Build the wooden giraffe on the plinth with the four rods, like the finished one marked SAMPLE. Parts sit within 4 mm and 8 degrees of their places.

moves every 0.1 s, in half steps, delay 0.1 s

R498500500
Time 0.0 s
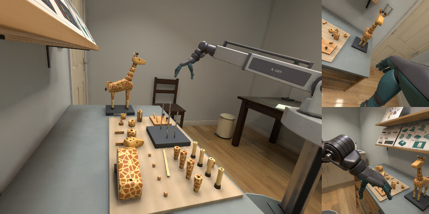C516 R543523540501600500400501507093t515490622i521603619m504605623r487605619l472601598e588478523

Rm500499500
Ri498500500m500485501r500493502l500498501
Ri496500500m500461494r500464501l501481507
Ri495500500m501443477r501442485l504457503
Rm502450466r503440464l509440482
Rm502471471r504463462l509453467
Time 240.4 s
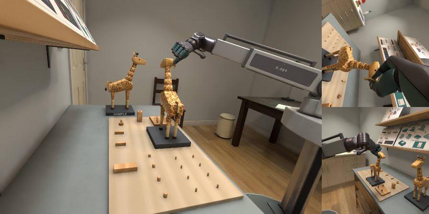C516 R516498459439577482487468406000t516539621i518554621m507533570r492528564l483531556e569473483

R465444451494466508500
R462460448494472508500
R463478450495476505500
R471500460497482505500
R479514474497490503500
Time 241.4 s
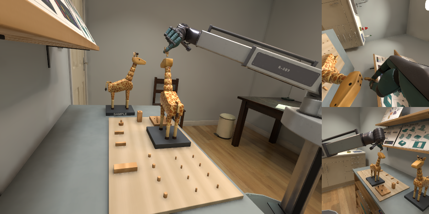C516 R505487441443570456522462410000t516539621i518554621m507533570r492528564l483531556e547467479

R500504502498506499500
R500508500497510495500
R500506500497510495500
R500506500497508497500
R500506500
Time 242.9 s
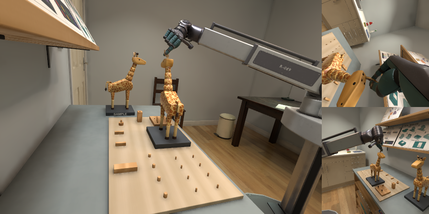C516 R506490441445578470515473405000t516539621i518554621m507533570r492528564l483531556e549465474

R496500493523498494500
R499502494514498497500
hold
hold
R499500502
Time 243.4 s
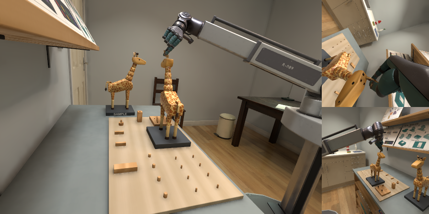C516 R505491439448583480515486402000t516539621i518554621m507533570r492528564l483531556e546459469

R499498502
R499492502
R499488502498502500500
R501490504491502506500
R503494505487504514500
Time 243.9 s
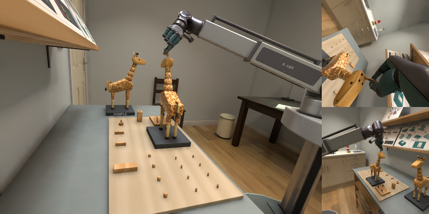C516 R505489440448583479515485402000t516539622i518554621m507533570r492528564l483531556e547458469

R505498505484506517500
R505498505484506517500
R505498505487504514500
R503500503490502511500
hold
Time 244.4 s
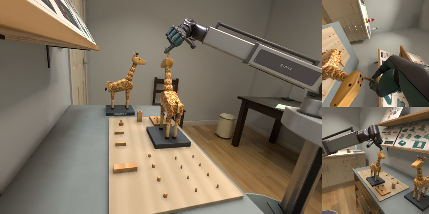C516 R507487440436571472514474404000t516539622i518554621m507533570r492528564l483531556e554463472

hold
hold
R499502504495498497500
R498506507491498496500
R496506507491498496500
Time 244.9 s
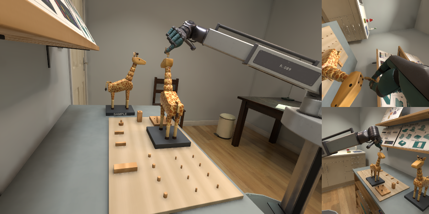C516 R507488441436570469514471405000t516539622i518554621m507533570r492528564l483531556e554465474

R495506505493498496500
R497506503
R498506500498500499500
R500506502
R501504504
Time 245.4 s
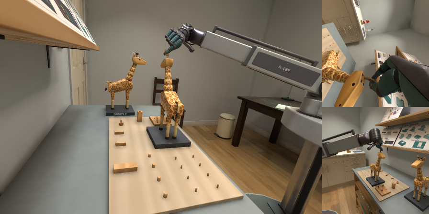C516 R506489441438570465514466407000t516539622i518554621m507533570r492528564l483531556e553468476

R501502506
R499502504502500500500
R498502499512498497500
R496500493521496495500
R496500491527496493500
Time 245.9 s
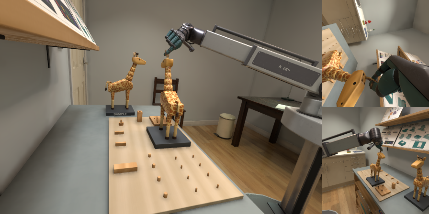C516 R506490442439573468515471406000t516539622i518554621m507533570r492528564l483531556e552467476

R495500489529496493500
R498500490527498493500
R496500491523498494500
R497500497514500497500
hold
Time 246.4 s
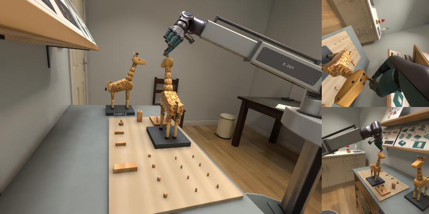C516 R506490439444582485516493402000t516539622i518554621m507533570r492528564l483531556e549458467

R500500500
hold
hold
hold
R498506500
R498510500t501508497i500493498
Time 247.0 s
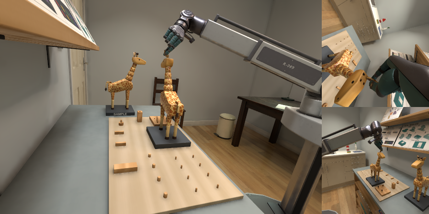C516 R506490439444582485516493401000t516539622i518554621m507533570r492528564l483531556e549457466

Rt500503499i500498499r500500499
Rt500499500i501500500r500501500l500500499
Ri501500500r499500500l499500500
Rt500499500i500501500r500499500l500500501
Rr500499500l501500501
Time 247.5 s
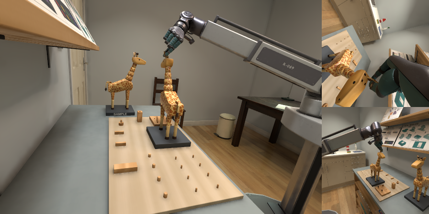C516 R506492439444582485516493402000t516538622i518556621m507532570r492529565l483531556e549458466

Rt501498499i500502500l501500500
Rt501498500i500502500
Rt500498500i500502500
Rr500501499
hold
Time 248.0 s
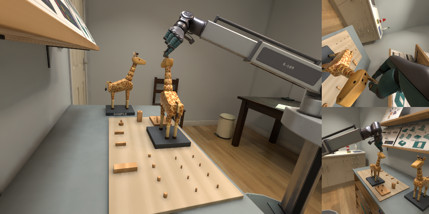C516 R506492439444582485516493401000t517536622i517558622m507532570r492528565l483531556e549458466

Rt500498500m500500504r500500503l500500503
Rt499498500i499501500m500502510r500499505l500500505
Ri499502500m500502511r500502508l500501509
Ri499503500m500503510r500502506l500500505
Rm500502507l500501508
Rm500502505r499501503
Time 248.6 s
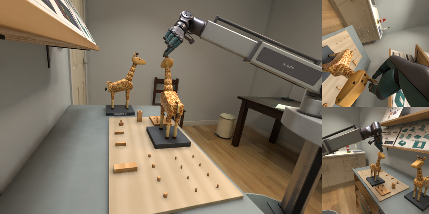C516 R506492439444582485516493402000t516534622i516561622m507535583r492530573l483531564e549458466

Rr499501503l500501502
Rr499501503l500501502
Rr500501502l500501502
hold
Rl500500502
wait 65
R522498505
R544496510500502498500
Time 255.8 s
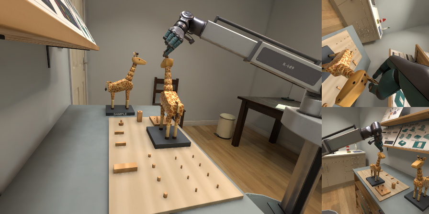C516 R506492439444582485516493402001t516533622i516562622m507536586r491532578l482532570e549458466

R560500516497510495500
R566512525496520491500
R566530531495526487500
R557544531494530485500
R543556530494534485500
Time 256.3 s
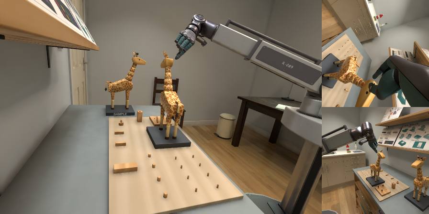C516 R521494444448585490503490401001t516533622i516562622m507536586r491532578l482532570e565461468

R529564526494534483500
R514568523494534483500
R501568520494534485500
R494566516494534485500
R488566511494532485500
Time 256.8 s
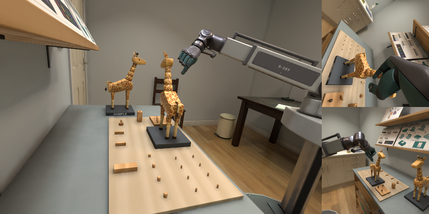C516 R529509451458591498473486405001t516533622i516562622m507536586r491532578l482532570e577475469

R482564509494532485500
R478562510494534485500
R475562508494534485500
R473562507492534485500
R468562506492534485500
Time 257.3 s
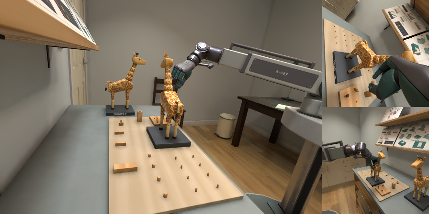C516 R525529454473596504440487421001t516533622i516562622m507536586r491532578l482532570e575488467

R466562504495534487500
R464564503495534487500
R462564503495534487500
R457568503492532485500
R453570502492532485500
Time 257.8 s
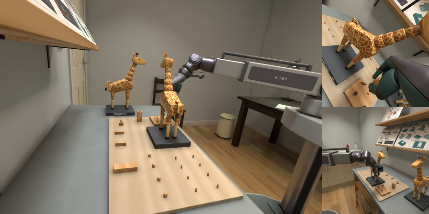C516 R516547455488599504417492445001t516533622i516562622m507536586r491532578l482532570e567500463

R452570500495532487500
R454566499495528489500
R463552499496520493500
R475536498499512496500
R487520499500506498500
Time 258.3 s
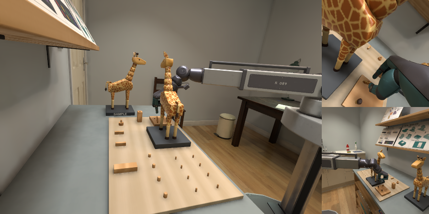C516 R505564455500600500405500469001t516533622i516562622m507536586r491532578l482532570e554513460

hold
hold
hold
hold
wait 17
R500516500
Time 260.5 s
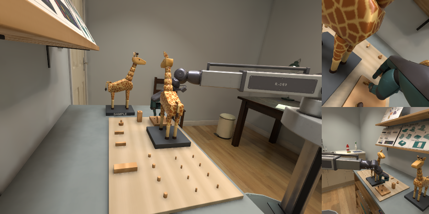C516 R503567455501600500404501471001t516533622i516562622m507536586r491532578l482532570e553515460

R500532500500498502500
R500534500
R500528500
R498516500
hold
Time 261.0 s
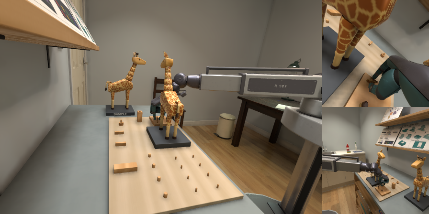C516 R503573455500600500405500470001t516533622i516562622m507536586r491532578l482532570e553520460

hold
Rt500501500i499507501
Rt499504501i499504501
Rt499504500
Rt500504500i500498500
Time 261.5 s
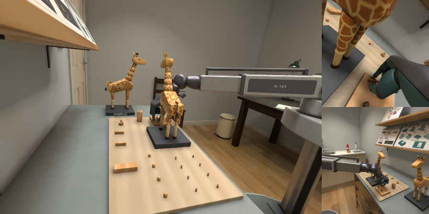C516 R503574455500600500405500470002t515535622i515566623m507536586r491532578l482532570e553521460

Rt500505500i500496500
Ri501495499
Rt500504500i501495499
Rt500499499
Rt500499499i499503500
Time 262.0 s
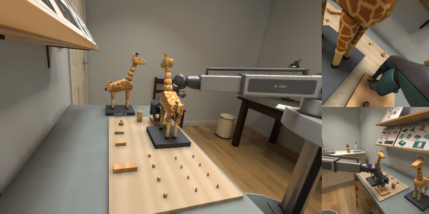C516 R503574455500600500405500470000t515539623i516560622m507537587r491532578l482532570e553521460

Ri499504501
Ri499504501
hold
Ri500498500
Ri501496499
Rt500499500i501495499
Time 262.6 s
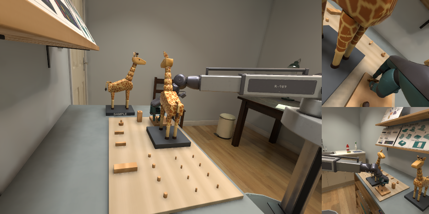C516 R503574455500600500405500470000t515538622i516563622m507537586r491532578l482532570e553521460

Ri500499500
Ri499504501
Ri499503500
Ri500498500
Ri500499500
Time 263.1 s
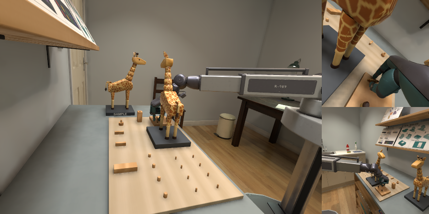C516 R503574455500600500405500470000t515537622i516563622m507537586r491532578l482532570e553521460

Ri500501500
Ri500499500
Rt500499500i501496499
hold
Ri500497499
Ri499505501
hold
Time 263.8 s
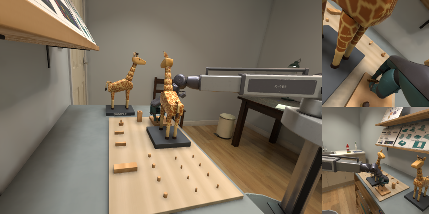C516 R503574455500600500405500470000t515536622i517558621m507537586r491532578l482532570e553521460

hold
Ri500499500
Ri500496499
hold
Rt500499500i500497499
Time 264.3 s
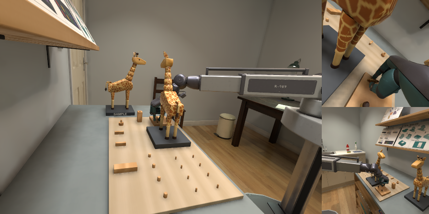C516 R503574455500600500405500470000t515536622i516560622m507537586r491532578l482532570e553521460

Ri499504501
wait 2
Ri500498500
Ri500496499
Ri501495499
Rt500499500
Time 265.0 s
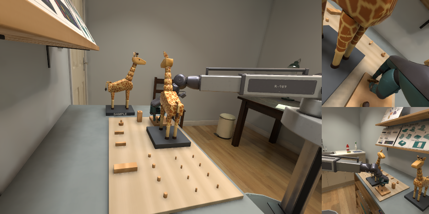C516 R503574455500600500405500470000t515535622i516561622m507537586r491532578l482532570e553521460

Ri499504501
hold
Ri499503500
Ri500497499
Ri500499500
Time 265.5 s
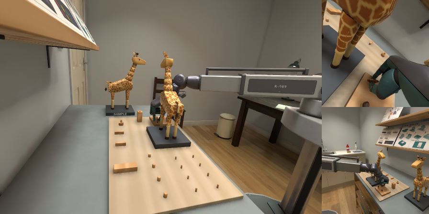C516 R503574455500600500405500470000t515535622i516563622m507537586r491532578l482532570e553521460

Ri499503501
Ri499503501
Ri500499500
Ri501496499
Ri501495499
Rt500499500
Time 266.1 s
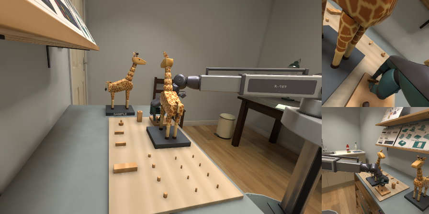C516 R503574455500600500405500470000t515535622i516562622m507537586r491532578l482532570e553521460

Ri499504501
hold
Ri499503500
Ri500497499
Ri500499500
Ri500503501
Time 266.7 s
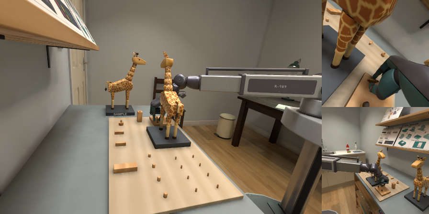C516 R503574455500600500405500470001t514534622i516563622m507537586r491532578l482532570e553521460

Ri500503501
Ri500499500
Ri500496499
Ri500495499
hold
Ri500503501
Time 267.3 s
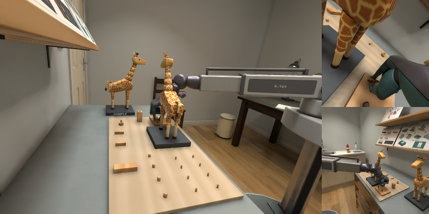C516 R503574455500600500405500470000t514534622i516560622m507537586r491532578l482532570e553521460

hold
Rt501499500i500501500
Ri500496499
Ri500497499
Ri500503500
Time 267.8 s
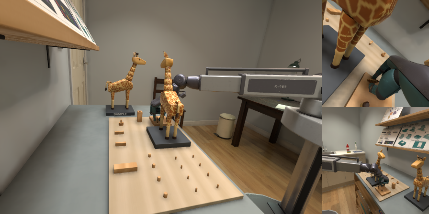C516 R503574455500600500405500470000t515533622i516560622m507537586r491532578l482532570e553521460

Ri499505501
Ri499505501
Rt500502500i500505501
Rt500508498i500498499m500499498r500499497l501500499
Rt500502500i499500500m499500500r500500499l500500501
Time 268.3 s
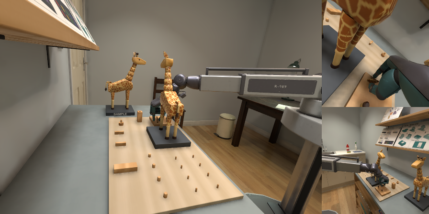C516 R503574455500600500405500470002t515534621i516566623m507537586r491532578l482532570e553521460

Rt500503501i500499500m500500501
hold
Rt500502501i501498500
Rt500504500i501496499
Rt500505500i501495499
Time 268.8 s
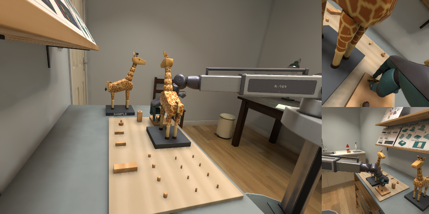C516 R503574455500600500405500470000t515538622i516564622m507536587r491532578l482532570e553521460

Ri500498500
Rt500500499i499503500
hold
Ri500499500
Ri501496499
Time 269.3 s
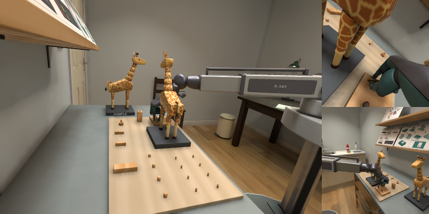C516 R503574455500600500405500470000t515538622i516563622m507537587r491532578l482532570e553521460

Ri501495499
Rt499500500
Ri499504501
hold
Ri500502501
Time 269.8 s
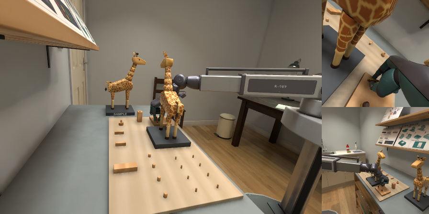C516 R503574455500600500405500470000t515538622i516561622m507536587r491532578l482532570e553521460

Ri501497499
Ri501496499
hold
Ri499505501
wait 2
Ri500501500
hold
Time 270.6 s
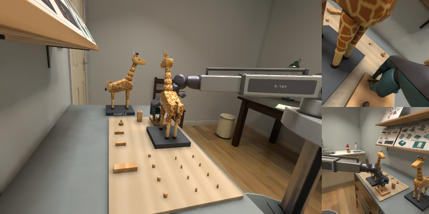C516 R503574455500600500405500470000t515538622i516564622m507536587r491532578l482532570e553521460

hold
Ri499501500
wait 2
R500486500t500498500i500504501
R500472500t500500498i500501500m500499499r500499499l501500499
R500466502t500496500i500503500m499500500r500499500l501501500
R499470502i500498500
